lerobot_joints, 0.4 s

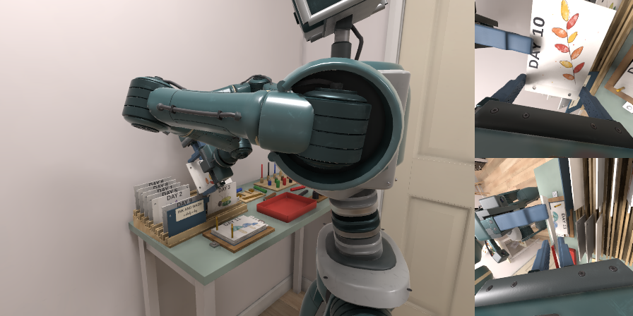R joints 106 44 -116 81 -46 97 -32, 427 -233 236, -52 25 -82, 73 -36 -58, 17. L joints 96 -7 -111 107 32 -75 17, 419 -162 195, 73 -35 -58, -52 25 -82, 104. Torso joints 479. Base. Camera 62 627 452, 27 -93 -23, -96 -28 -1
{"right_j1.pos": 106.3, "right_j2.pos": 43.8, "right_j3.pos": -115.5, "right_j4.pos": 81.3, "right_j5.pos": -46.2, "right_j6.pos": 97.3, "right_j7.pos": -32.0, "right_grip.pos": 15, "left_j1.pos": 96.3, "left_j2.pos": -6.7, "left_j3.pos": -111.1, "left_j4.pos": 107.3, "left_j5.pos": 32.1, "left_j6.pos": -74.8, "left_j7.pos": 17.4, "left_grip.pos": 95, "t1.pos": 479.2, "forward.pos": 0.0, "left.pos": 0.0, "turn_left.pos": 0.0}

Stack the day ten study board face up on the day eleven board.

{"right_j1.pos": 106.2, "right_j2.pos": 43.9, "right_j3.pos": -115.5, "right_j4.pos": 81.6, "right_j5.pos": -46.4, "right_j6.pos": 96.6, "right_j7.pos": -32.1, "right_grip.pos": 15, "left_j1.pos": 93.4, "left_j2.pos": -6.4, "left_j3.pos": -111.9, "left_j4.pos": 108.8, "left_j5.pos": 39.6, "left_j6.pos": -72.2, "left_j7.pos": 15.3, "left_grip.pos": 87, "t1.pos": 481.3, "forward.pos": -0.2, "left.pos": 0.1, "turn_left.pos": 0.0}
